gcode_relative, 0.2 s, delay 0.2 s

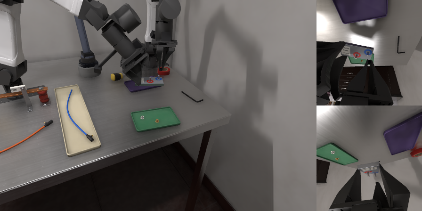R 313 81 89, 30 57 -77, -89 45 -1, 51. L 337 165 132, 28 -16 -95, 45 89 -2, 8. Camera 882 -234 425, -66 49 -57, 56 83 5

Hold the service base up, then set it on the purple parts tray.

T1 G91 G1 X0.0 Y0.0 Z0.0 A0.0 B0.0 C0.0 S41.2
T2 G91 G1 X-0.6 Y-0.9 Z-4.4 A0.1 B0.1 C0.0 S3.2
